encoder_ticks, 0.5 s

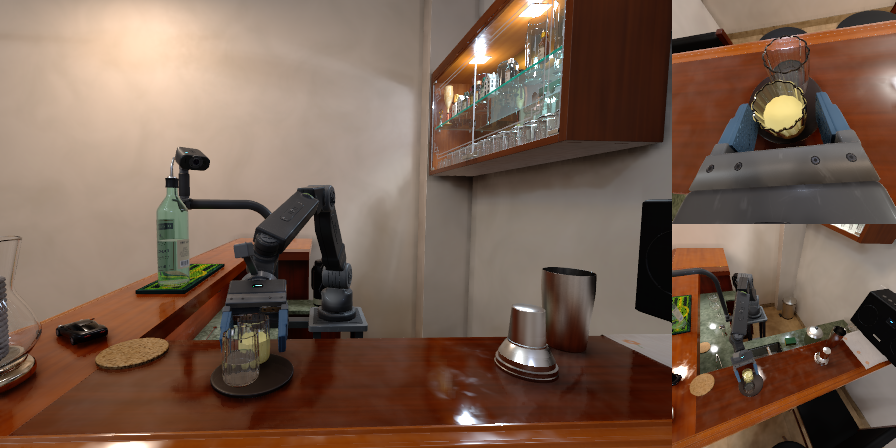R joints 19 31 80 66 23 104, 608 -160 39, 87 8 -49, 10 -100 0, 72. Camera 1086 -63 245, -100 5 -6, 5 100 1
2263,2401,2961,2794,2314,3231,72

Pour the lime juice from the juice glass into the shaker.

2259,2412,2950,2789,2308,3240,57
